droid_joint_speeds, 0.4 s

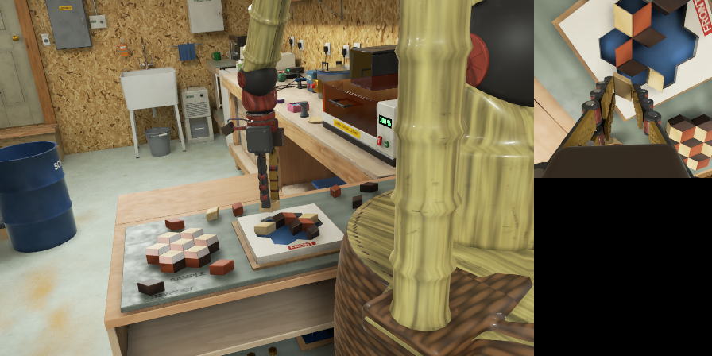R joints 5 28 34 88 0 30 132, 598 -51 90, 0 0 -100, -69 73 -1, 24. Torso joints 389. Base. Camera -221 449 499, 80 -49 -35, -55 -83 -7

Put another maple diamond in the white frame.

[-0.01, -0.02, 0.01, 0.02, -0.02, -0.02, 0.06, 0.89, 0.000, 0.000, 0.000, 0.000]
